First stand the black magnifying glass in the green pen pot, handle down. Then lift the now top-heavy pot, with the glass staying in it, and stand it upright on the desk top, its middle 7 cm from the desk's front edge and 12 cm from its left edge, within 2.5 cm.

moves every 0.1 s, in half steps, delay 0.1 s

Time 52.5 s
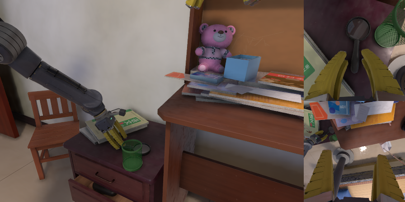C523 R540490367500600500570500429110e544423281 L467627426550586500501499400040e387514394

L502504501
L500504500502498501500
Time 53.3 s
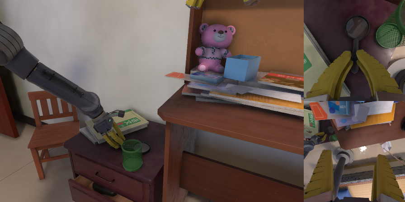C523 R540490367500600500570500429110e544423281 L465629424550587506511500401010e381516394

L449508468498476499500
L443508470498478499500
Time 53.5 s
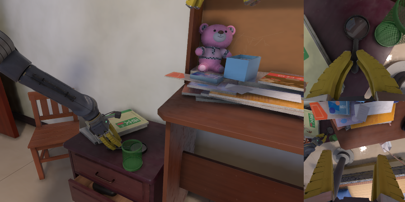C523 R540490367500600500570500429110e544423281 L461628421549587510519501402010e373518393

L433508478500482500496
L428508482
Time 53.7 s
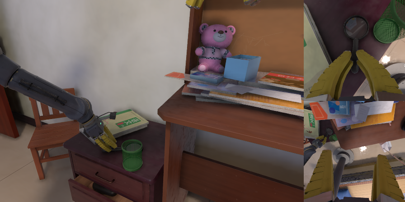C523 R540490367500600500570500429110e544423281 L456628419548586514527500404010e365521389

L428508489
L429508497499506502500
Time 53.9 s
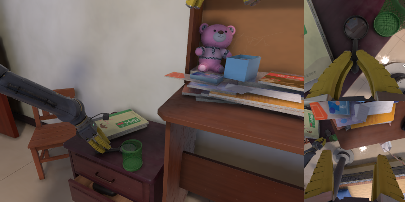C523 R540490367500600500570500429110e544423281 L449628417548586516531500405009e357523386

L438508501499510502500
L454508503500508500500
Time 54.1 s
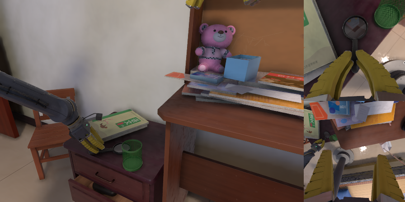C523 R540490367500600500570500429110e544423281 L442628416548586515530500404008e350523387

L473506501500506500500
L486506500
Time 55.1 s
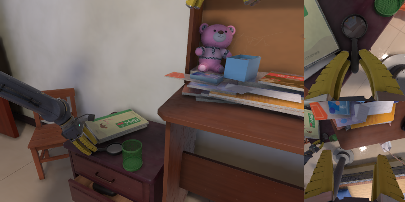C523 R540490367500600500570500429110e544423281 L435629417548587513525500403026e345521390

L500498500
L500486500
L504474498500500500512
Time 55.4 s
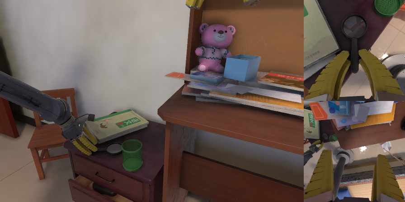C523 R540490367500600500570500429110e544423281 L435629417548587513525500403026e345521390

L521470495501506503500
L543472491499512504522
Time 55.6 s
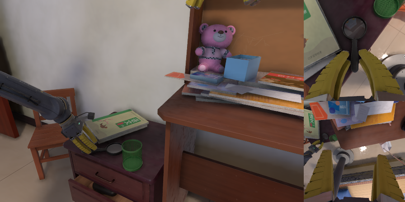C523 R540490367500600500570500429110e544423281 L435627417548587513525500403026e343521390

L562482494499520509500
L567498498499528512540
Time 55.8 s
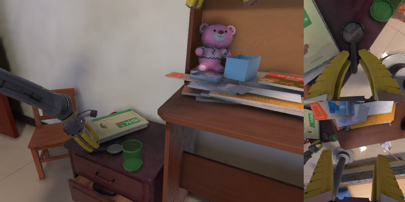C523 R540490367500600500570500429110e544423281 L440624416547587511521501402027e345520392

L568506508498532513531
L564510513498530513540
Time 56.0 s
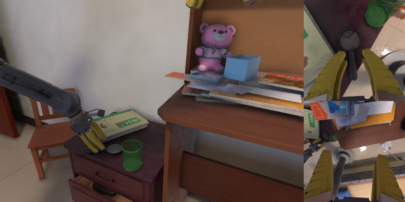C523 R540490367500600500570500429110e544423281 L447623415545589506511501401052e353518396

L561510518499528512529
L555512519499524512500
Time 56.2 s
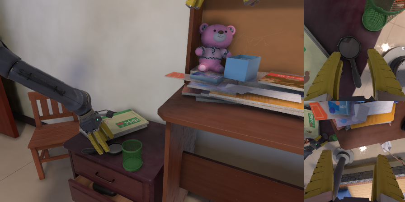C523 R540490367500600500570500429110e544423281 L454624417541591501500501400079e365516399

L539508517500516507500
L525504510
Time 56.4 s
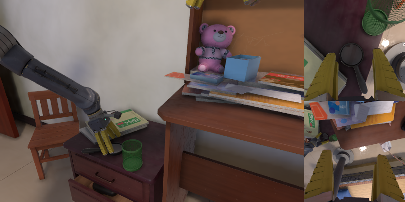C523 R540490367500600500570500429110e544423281 L460626419537593497491501400095e376514400

L508504506499502502500
L506502502
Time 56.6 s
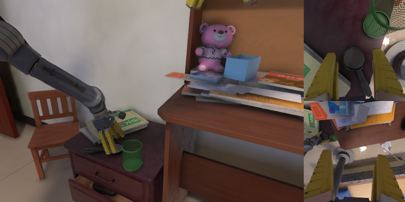C523 R540490367500600500570500429110e544423281 L462626420536593496488500401095e382513399

hold
hold
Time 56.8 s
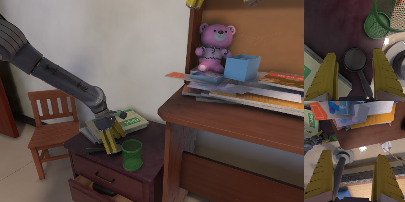C523 R540490367500600500570500429110e544423281 L463626420536593495487500401095e384513398

hold
hold
L499508502
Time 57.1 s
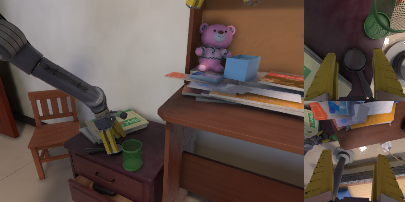C523 R540490367500600500570500429110e544423281 L463626420536593495487500401095e384513398

L499518502
L502524501
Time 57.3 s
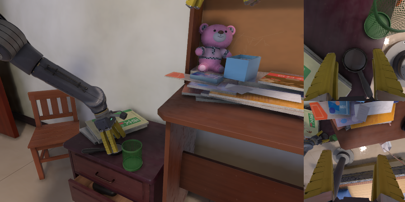C523 R540490367500600500570500429110e544423281 L463627420535593495487500401095e384513398

L500526500500500500473
L499520502
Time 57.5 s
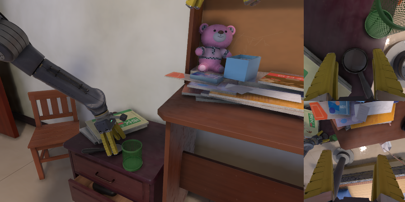C523 R540490367500600500570500429110e544423281 L463630420536593495487499401095e388513395

L500512500
L500504500
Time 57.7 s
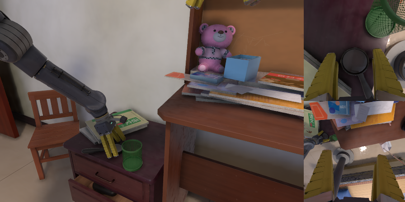C523 R540490367500600500570500429110e544423281 L463632420536593495487499401095e392513392

hold
L498502496500500500500
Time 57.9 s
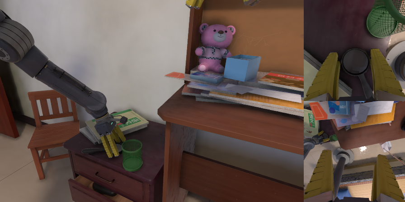C523 R540490367500600500570500429110e544423281 L463632421536593496488500401082e394513392

hold
hold
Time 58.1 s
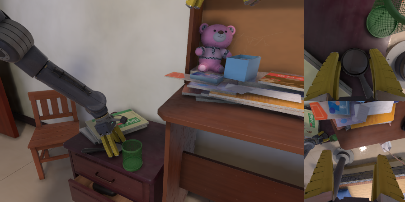C523 R540490367500600500570500429110e544423281 L463632421536593496488500401081e393513392

hold
L500490500501500498500
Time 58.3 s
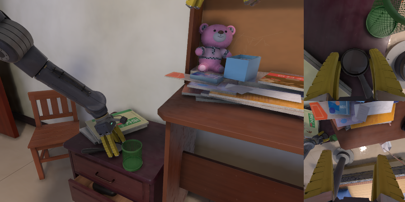C523 R540490367500600500570500429110e544423281 L463632421536593495488500401080e393513392

L500474500501500496500
L502450501501500491500
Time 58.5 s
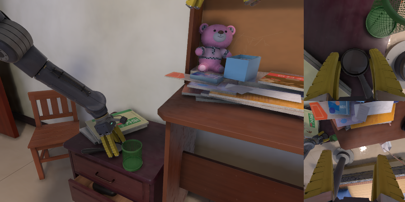C523 R540490367500600500570500429110e544423281 L463632420536593496488500401080e391513393

L501434498502500487500e404490558
L505420496502502480500
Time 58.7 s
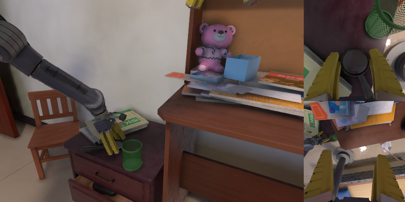C523 R540490367500600500570500429110e544423281 L463627421538592497488502401080e382513398

L516404491503502475500
L530396484502500472500
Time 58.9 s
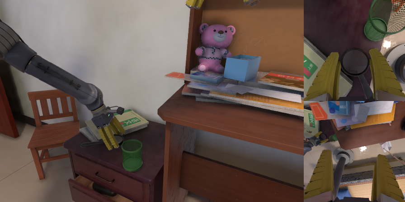C523 R540490367500600500570500429110e544423281 L463619420544590498488504401080e372512404

L544400475503500471500
L556406468504500469500
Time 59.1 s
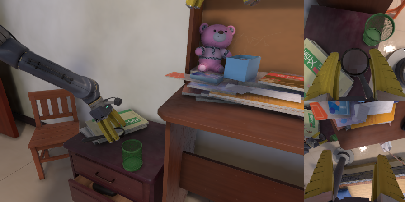C523 R540490367500600500570500429110e544423281 L466608419553585499488506401080e363511407

L565410465504500469500
L568416465504500469500
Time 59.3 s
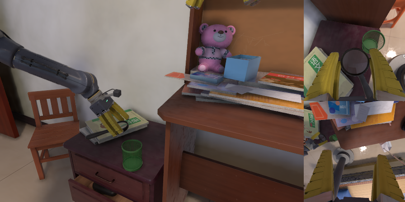C523 R540490367500600500570500429110e544423281 L472598415562579500489509401080e359512406

L572420462506500467500
L576428457507500466500
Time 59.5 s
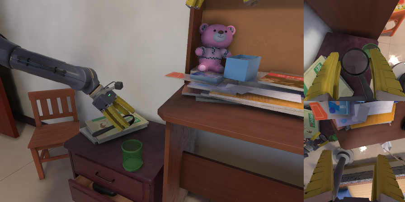C523 R540490367500600500570500429110e544423281 L479589412570572502490512401080e358513404

L580436455508500464500
L576450457506500463500
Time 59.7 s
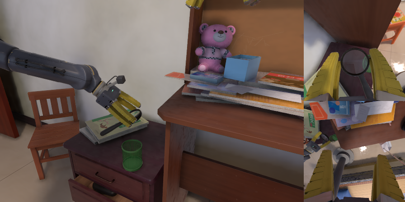C523 R540490367500600500570500429110e544423281 L487581407578563503492515402080e359516399

L560468466505500465500
L540484477505500472500
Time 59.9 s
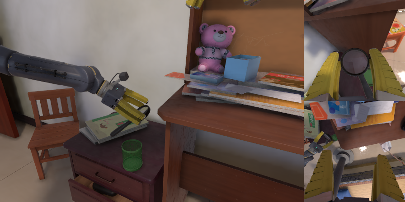C523 R540490367500600500570500429110e544423281 L495575403586552504494519402080e362519394

L518494488504500481500
L505500496502498489500
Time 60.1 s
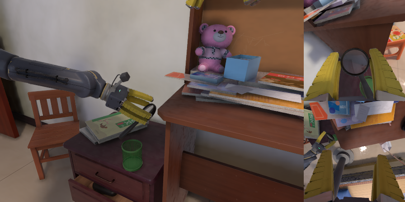C523 R540490367500600500570500429110e544423281 L500573400591542505496521402080e365521390

hold
L503500499499500497500
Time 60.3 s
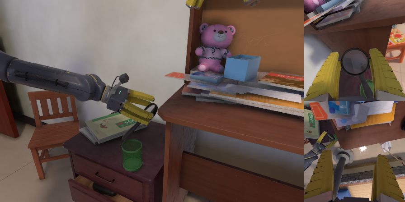C523 R540490367500600500570500429110e544423281 L501573400593538506497522402080e365522388

L502500501
hold
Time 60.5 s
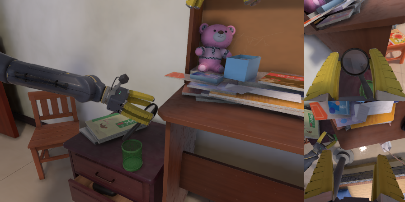C523 R540490367500600500570500429110e544423281 L501573399593537506497522402080e365522388

hold
hold
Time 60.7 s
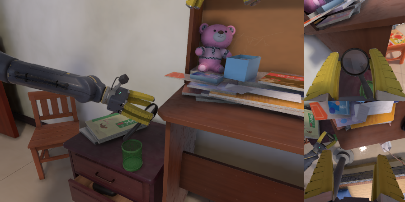C523 R540490367500600500570500429110e544423281 L501573400593536506497522402080e365522388

L502510501501500498500
L502522501502498494500
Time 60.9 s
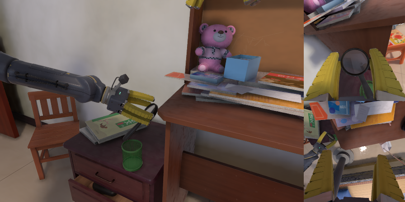C523 R540490367500600500570500429110e544423281 L501573400593536506497522402080e365522388

L494540501503496485500
L486556500505496479500
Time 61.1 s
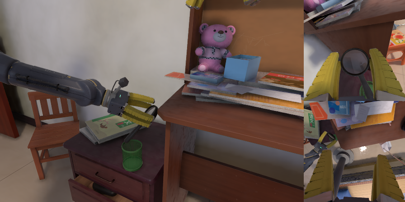C523 R540490367500600500570500429110e544423281 L501576400594533507499523403080e366522387

L473564496504494476500
L469562496506494477500
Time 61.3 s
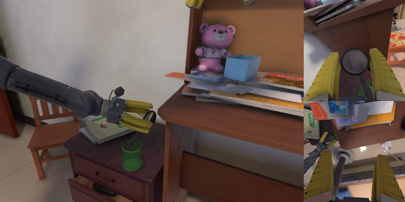C523 R540490367500600500570500429110e544423281 L499582400597525508502525403080e368523385

L470560494504496483500
L481552496502498489500
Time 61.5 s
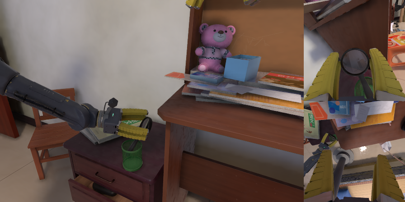C523 R540490367500600500570500429110e544423281 L496589399598517511506526404080e371524381

L488540499
L496528499
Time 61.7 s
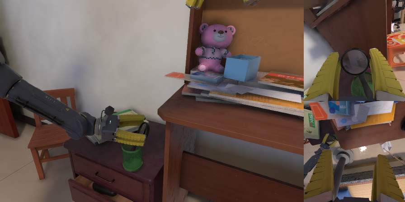C523 R540490367500600500570500429110e544423281 L494593399598514511507526404080e377524378

L499514502
L500508500
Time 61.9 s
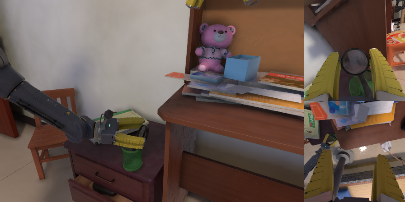C523 R540490367500600500570500429110e544423281 L493597399598513511507526404080e380524377

hold
hold
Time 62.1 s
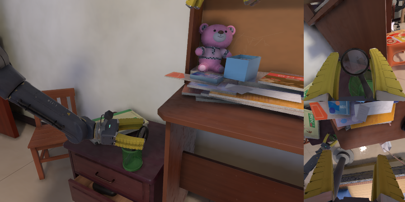C523 R540490367500600500570500429110e544423281 L493598399598513511508526404080e382524376

hold
L500500500500500500522
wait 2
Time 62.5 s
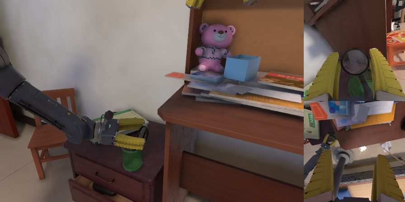C523 R540490367500600500570500429110e544423281 L493598399598514511507526404080e382524376

hold
hold
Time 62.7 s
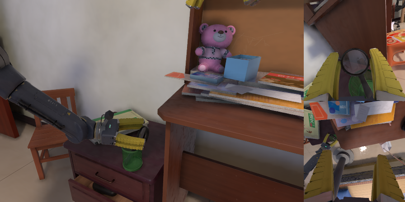C523 R540490367500600500570500429110e544423281 L493598399598514511507526404086e382524376

hold
L498502499
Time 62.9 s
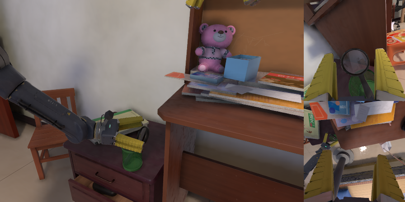C523 R540490367500600500570500429110e544423281 L493598399598514511507526404104e382524376

L498504499498498503500
L496508499494496508500
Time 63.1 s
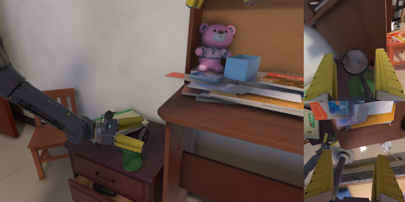C523 R540490367500600500570500429110e544423281 L493598399598514511507526404104e382524376

L493516500491494516500
L489522502489492524500
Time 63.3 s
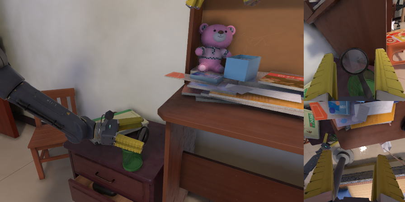C523 R540490367500600500570500429110e544423281 L493599399598517512508525403104e380524376

L490526500486490527500
L487530498484490530500
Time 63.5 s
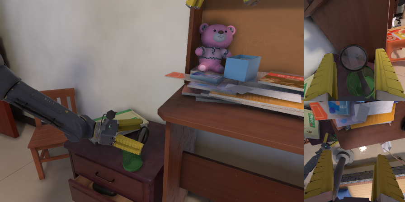C523 R540490367500600500570500429110e544423281 L492601399596525514509522403104e376525376

L486530500483490532500
L484530501484490533500
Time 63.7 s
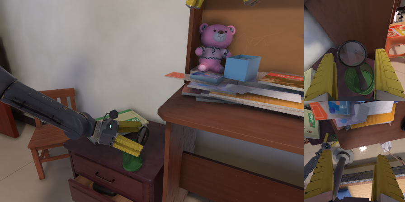C523 R540490367500600500570500429110e544423281 L491604399592536516510517402104e373526375

L486530500484490533500
L487530498484490533500
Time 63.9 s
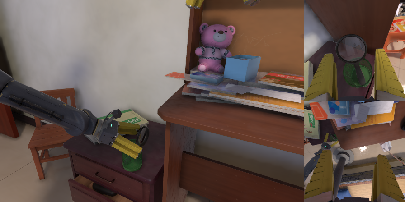C523 R540490367500600500570500429110e544423281 L489607399586548517512512402104e371527373

L487528498486490531500
L487530498486490531500e522506462
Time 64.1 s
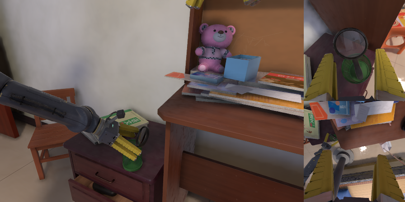C523 R540490367500600500570500429110e544423281 L488610399579559517515508401104e371528371

L484528499485490529500
L487522498487490525500
